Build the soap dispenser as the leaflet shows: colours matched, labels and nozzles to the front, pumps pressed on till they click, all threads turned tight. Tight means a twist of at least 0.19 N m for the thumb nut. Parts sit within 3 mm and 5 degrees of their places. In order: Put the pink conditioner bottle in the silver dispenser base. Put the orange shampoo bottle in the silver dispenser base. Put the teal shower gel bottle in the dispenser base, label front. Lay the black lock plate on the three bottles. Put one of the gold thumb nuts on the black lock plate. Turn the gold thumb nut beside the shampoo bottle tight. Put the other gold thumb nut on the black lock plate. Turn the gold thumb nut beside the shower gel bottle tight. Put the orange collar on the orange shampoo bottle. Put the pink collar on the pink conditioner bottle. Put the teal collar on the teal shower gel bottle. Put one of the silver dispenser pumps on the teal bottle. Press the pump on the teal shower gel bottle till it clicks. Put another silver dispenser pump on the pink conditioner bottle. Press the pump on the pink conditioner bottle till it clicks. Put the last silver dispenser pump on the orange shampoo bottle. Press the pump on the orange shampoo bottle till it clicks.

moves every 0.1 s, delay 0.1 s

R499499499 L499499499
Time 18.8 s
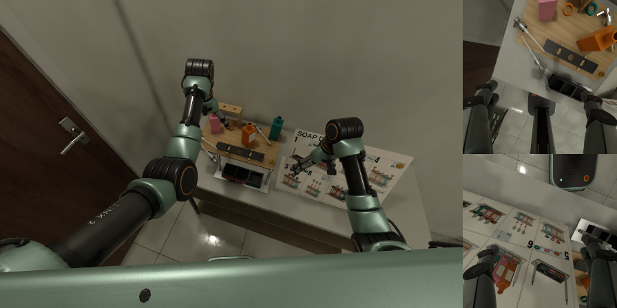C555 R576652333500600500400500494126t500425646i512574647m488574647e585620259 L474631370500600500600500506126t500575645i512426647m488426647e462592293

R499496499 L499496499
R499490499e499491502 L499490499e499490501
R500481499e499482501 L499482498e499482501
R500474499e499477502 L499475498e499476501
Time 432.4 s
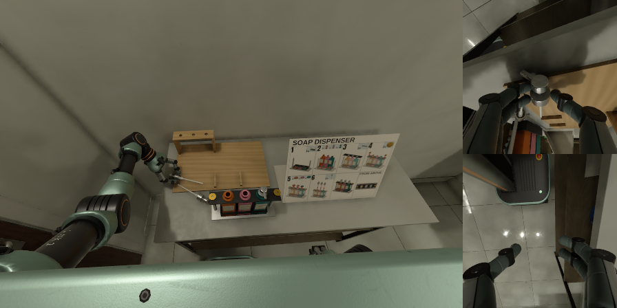C555 R572680254500600500494500600060t500461645i512538646m488538646e601591186 L431685343549586484531500595029t500525645i512480646m488478646e419611278

Lt500493498i500503499m500505499
Lt500492498i500503499m500506499
Lt500493498i500504499m500507499
Lm500508498
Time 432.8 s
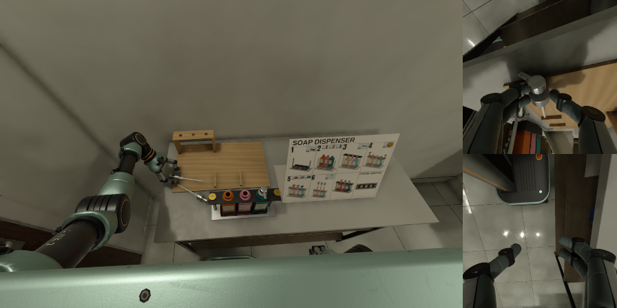C555 R572680254500600500494500600060t500461645i512538646m488538646e601591186 L431685343549586484531500595025t500523645i512483646m488479646e419611278

Lt500493498i500504499m500509498
Lt500491497i500505498m500510497
Lt500490497m500511497
Lt500489497i500506498
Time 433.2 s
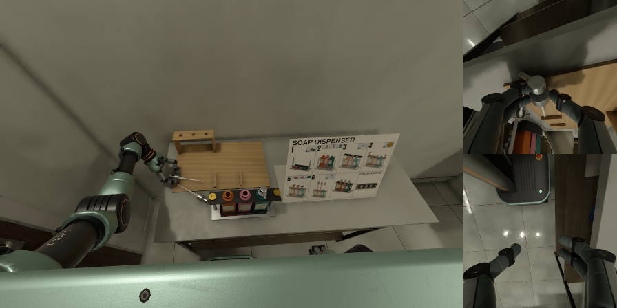C555 R572680254500600500494500600060t500461645i512538646m488538646e601591186 L431685343549586484531500595023t500522645i512484646m488479647e419611278

R500497499 L500497499m500512496
R500492499e500493500 L500492499e500492501
R500484499e498485500 L500484499t500488496i500507498e500483501
R500477499e499478500 L500476499e500477501
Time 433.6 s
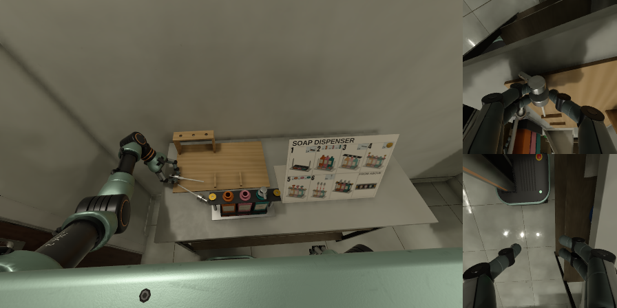C555 R572680253500600500494500600060t500461645i512538646m488538646e602591186 L432685343549586484531500595023t500522645i512484646m488480647e419612278

R500472499e505474502 L500471499m500513496e499478499
R500472499e506474502 L500472499e499478499
R500475499e503476501 L500475499t500487496i500507497e499478500
R500476499e501477500 L500476498e499478500
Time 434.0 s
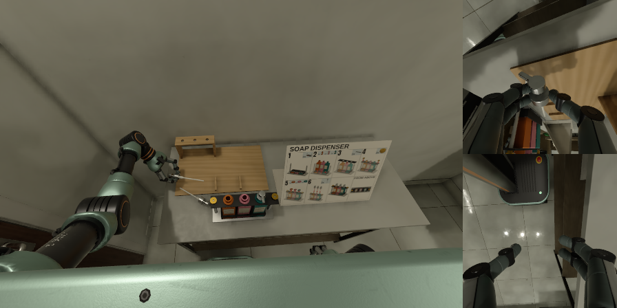C555 R572678254500600500494500600060t500461645i512538646m488538646e603591187 L432684343549586484531500595022t500522645i512485646m488480647e419612278

R500478499e500479500 L499477499e499478500
R500479499e499479500 L499478499i500508497m500514495e499477501
R500478499e498479500 L500478499t500487495e500477501
R500481499e495481498 L500480499t500486495e500476502
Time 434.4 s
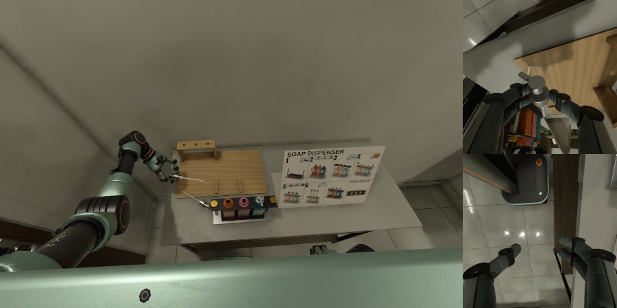C555 R572678253500600500494500600060t500461645i512538646m488538646e603591187 L431684343549586484531500595022t500522645i512484646m488480647e419612278

R500487499e492487497 L500487499e501479504
L500494499
hold
hold
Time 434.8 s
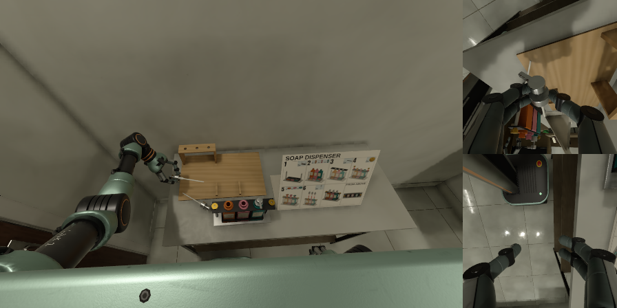C555 R572680253500600500494500600060t500461645i512538646m488538646e601591186 L431686343549586484531500595022t500521645i512484646m488480647e419611279

hold
hold
L498496496503504498500
L496492494506509496500
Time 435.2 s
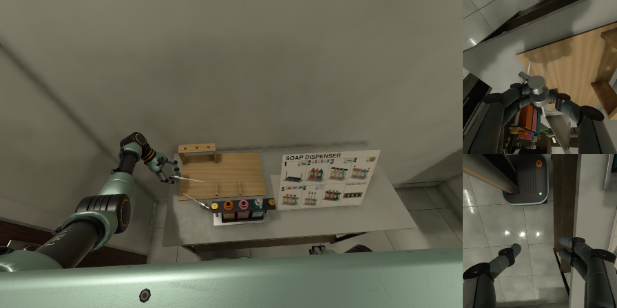C555 R572680253500600500494500600060t500461645i512538646m488538646e601591186 L432685343549586484531500595022t500521645i512484646m488480647e419611278

L492487490512516494500
L490483486517522492500
L488481483520527490500
L488479482521529489500
